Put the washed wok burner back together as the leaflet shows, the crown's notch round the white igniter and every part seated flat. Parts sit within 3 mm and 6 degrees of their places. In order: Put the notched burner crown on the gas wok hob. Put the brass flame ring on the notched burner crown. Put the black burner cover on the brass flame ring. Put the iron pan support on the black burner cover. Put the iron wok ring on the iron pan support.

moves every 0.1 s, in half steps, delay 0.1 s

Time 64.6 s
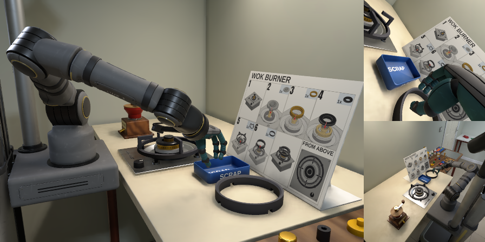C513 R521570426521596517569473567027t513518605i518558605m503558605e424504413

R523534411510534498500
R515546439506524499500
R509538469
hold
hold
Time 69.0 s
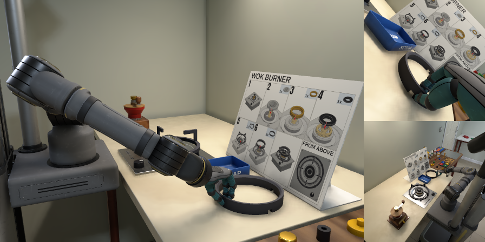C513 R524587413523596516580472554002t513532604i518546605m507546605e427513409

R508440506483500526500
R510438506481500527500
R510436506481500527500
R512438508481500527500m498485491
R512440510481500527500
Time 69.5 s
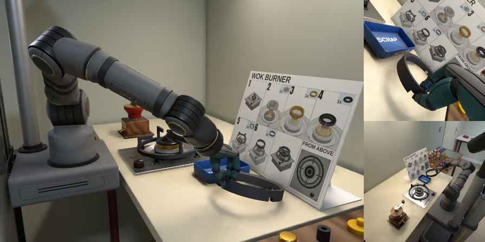C513 R526575414503600502583496556002t513532603i518546605m507547606e436499421

R514444509481500527500
R514448509481500527500
R515450511483500526500
R515454511481500527500
R515456513481500525500
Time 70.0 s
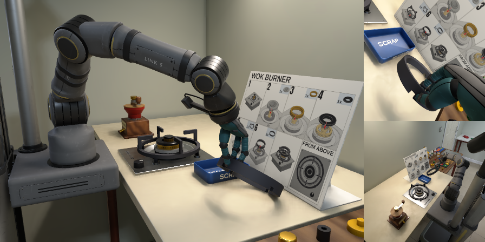C513 R528563416481597488581522555002t512533603i518547606m501547606e446495430

R517460513481500525500
R517464513483500524500t507531481i498473484
R513464511484500522500
R504450518491496514500
R492432528495488505500
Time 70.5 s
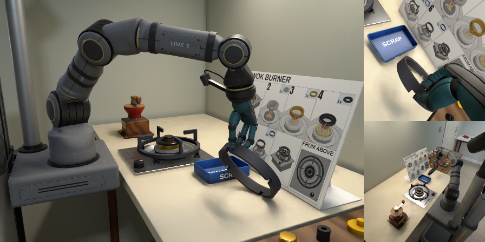C513 R531555418462589475574545550001t513534603i518548606m501548606e456498436

R475426553500474500500t506530483i498471484
R462432576502464498500
R455442590502456498500
R452448597502454498500
R454450596502454500500
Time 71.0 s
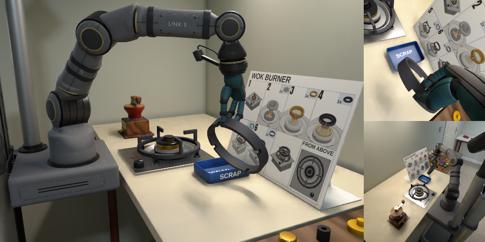C513 R524541432468588465559547565001t513534603i518549606m501548606e447488443

R456452598502454500500i498471483m503483489
R461452599502454500500
R466454602502454498500
R468454604502454500500t504529484
R472456603502454500500
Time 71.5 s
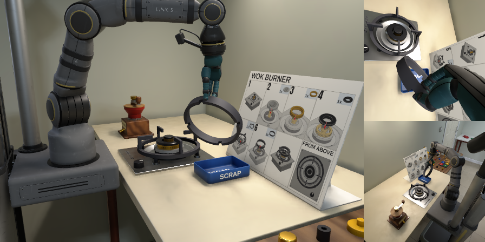C513 R515532454483588456533547582002t513534603i518549606m505548607e439481453

R472460603502456500500e487490523
R472464603502456500500
R467468600502456500500
R460474597504454499500
R453480593504454499500m500481488
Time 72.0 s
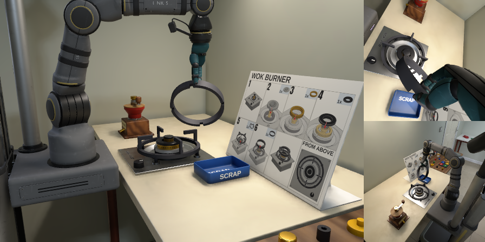C513 R509524477500588452502548588002t513534603i518548606m505548607e436479459

R446486588502454502500
R439492583502454502500
R432498581502454502500
R427504578502456500500
R428508573502458500500
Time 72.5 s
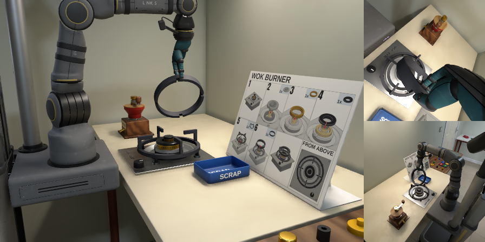C513 R496523496516588455470548583002t513534603i518548606m503548606e425476471

R438516563502462502500
R451522548502470502500
R471516527502482502500
hold
hold
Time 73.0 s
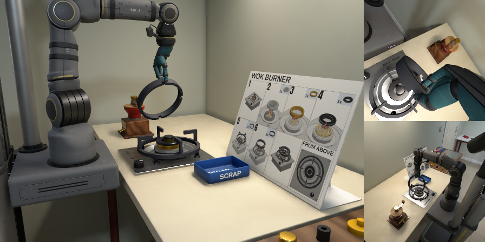C513 R485527508527588460452548573002t513534603i518548606m503548607e416477479

Rt506528484m501481487
hold
hold
R502496500503500503500
R503502497
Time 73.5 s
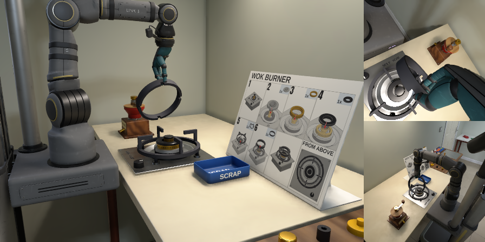C513 R485527508527588460451548573002t513534603i518548606m504548606e416477479

R506510490504498501500
R507518484
R508522482502496502500
R507522486
R506518490
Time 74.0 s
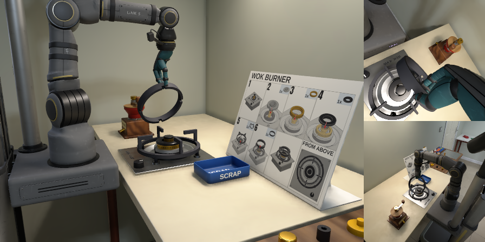C513 R486531506527588462450547573002t514534603i518548606m504548606e417477478

R503512495502498500500e499502506
R502508498t505528485i497470482m500480487
R500506500
hold
hold
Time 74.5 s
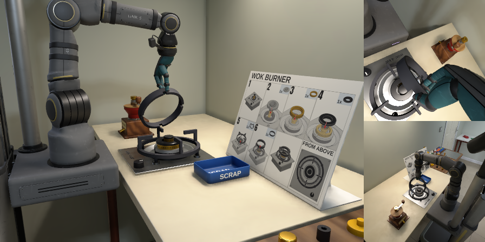C513 R487535505528588462449547572002t514534603i518548606m504548606e417477479

hold
R500492500
R500490500
R502488500
R502488498
R501490496
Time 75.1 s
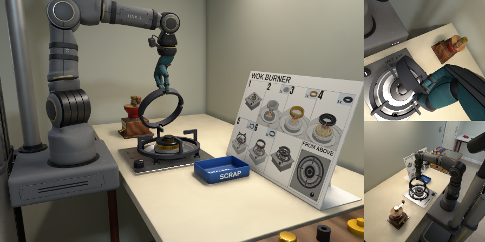C513 R487534505528588462449547572002t514533603i518548606m504548606e417477479

R501494494
R502498491502498502500
R502500491
R503502493
R501504496
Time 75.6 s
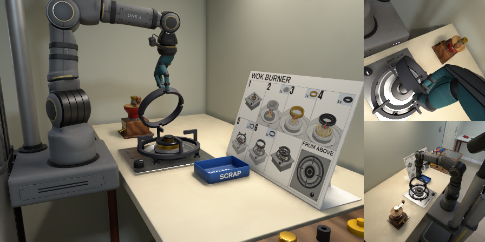C513 R487534504528588463449547572002t514533603i518548606m504548606e417477479

R500504498
R500504500
R500502500
hold
Rt505527485m500480486
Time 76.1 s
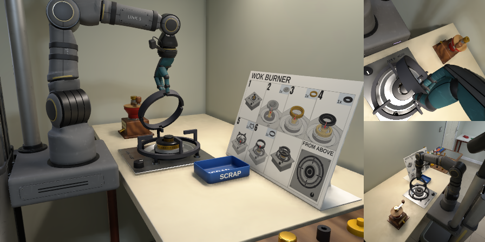C513 R487536503528588463449547572002t514533603i518548606m504548606e417477479

hold
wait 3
R502494498
hold
hold
hold
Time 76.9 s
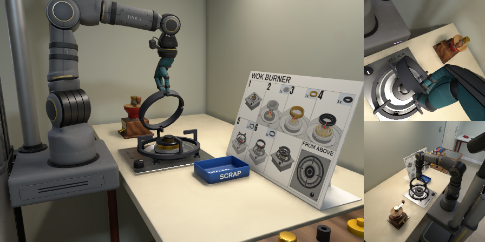C513 R487536503528588463449547572002t514533603i518548606m504548606e417477479

hold
R506504490510500508500
R512512481517500513500
R521518473525500519500
R522520470527500521500
R522524469529500520500
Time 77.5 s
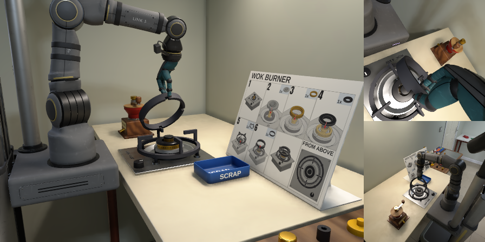C513 R490539499519594473445533577002t514533603i518548606m504547606e424476472

R522526469529500520500
R522530470529500520500
R522532470528500523500
R520534471530500522500
R519534473530500522500e558530432
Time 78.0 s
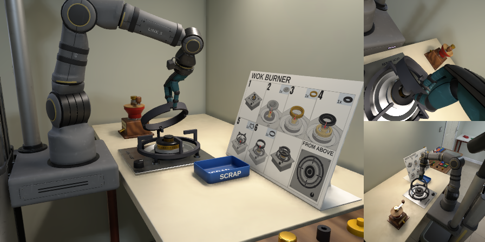C513 R494547493504600495442507581002t514533603i518547606m504547606e437479458

R519534475529500520500e557534434
R517538476529500520500e555540436
R515544476529500520500e557546442
R516552478527500521500e555554445
R514556480525500519500
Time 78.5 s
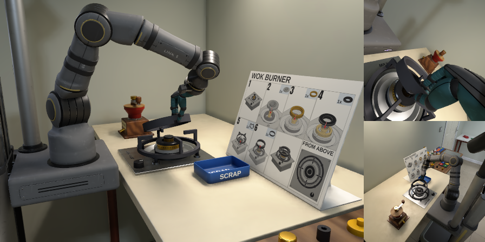C513 R497558489488598516443480580002t514532603i518547606m504547606e450489444

R511554485520500516500
R506534490512500510500
R503514495
R502500498502500502500
hold
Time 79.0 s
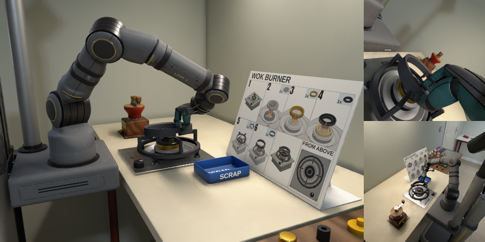C513 R499565487482595525444469577002t514532603i518546605m504546605e456496439

R500498500
hold
R500500502
R500502502
R499504504
R499506504t504530485
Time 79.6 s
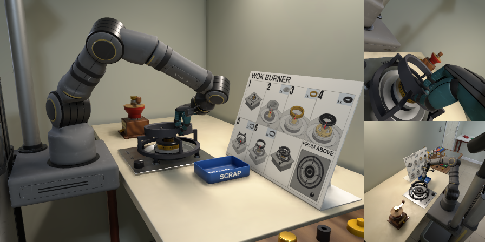C513 R499566487481595525445469577002t514531604i518546605m504546605e456496439

R499506504
R500506500
R500506498502502500500t505532483i497474483
R500506498
hold
